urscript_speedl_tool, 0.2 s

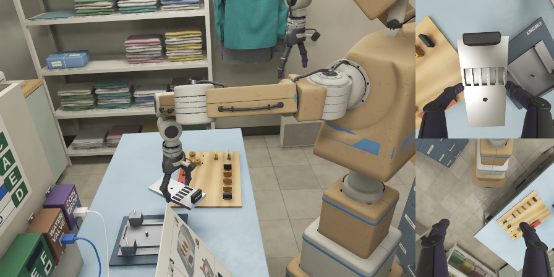R 285 387 1134, 0 100 0, -75 0 -67, 126, tips 0 -74 146, 0 74 147. L -134 675 834, 0 100 0, -59 0 -81, 73, tips 0 45 146, 0 -45 146. Base. Camera 780, -3 50 86, 100 5 0

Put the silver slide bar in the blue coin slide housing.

speedl(in_tool([0.000, 0.000, 0.000, 0.00, 0.00, 0.00]), a=5) # right
rq_move(0) # right
set_thumb([0.000, 0.000, 0.000]) # right
set_index([0.000, 0.000, 0.000]) # right
speedl(in_tool([0.009, 0.139, 0.001, -0.01, 0.00, -0.69]), a=5) # left
rq_move(137) # left
set_thumb([0.000, 0.000, 0.000]) # left
set_index([0.000, 0.000, 0.000]) # left
set_base([0.000, 0.000, 0.00])
